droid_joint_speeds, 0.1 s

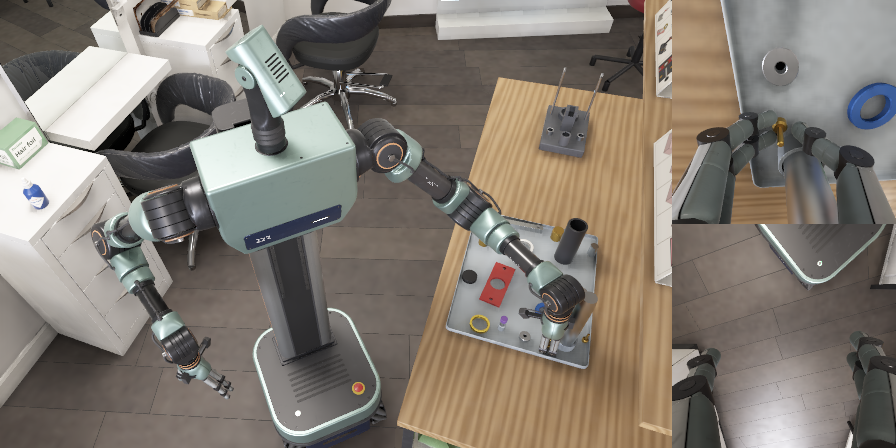R joints -49 32 119 22 -68 -34, 159 -338 747, 0 0 -100, 64 77 0, 126, tips 0 -75 146, 12 74 147, -12 74 147. L joints 11 41 80 -146 91 128, 466 533 864, 3 12 -99, -71 70 7, 14, tips 0 16 146, 12 -15 147, -12 -15 147. Torso joints 780. Base. Camera 883 -141 2129, -61 19 -77, 37 93 -6

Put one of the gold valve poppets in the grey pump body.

[0.00, 0.00, 0.00, 0.00, 0.00, 0.00, 0.00, 0.000, 0.000, 0.000, 0.000, 0.000, 0.000, 0.000, 0.000, 0.000, 0.00, 0.00, 0.00, 0.00, 0.00, 0.00, 0.91, 0.000, 0.000, 0.000, 0.000, 0.000, 0.000, 0.000, 0.000, 0.000, 0.000, 0.000, 0.000, 0.00]
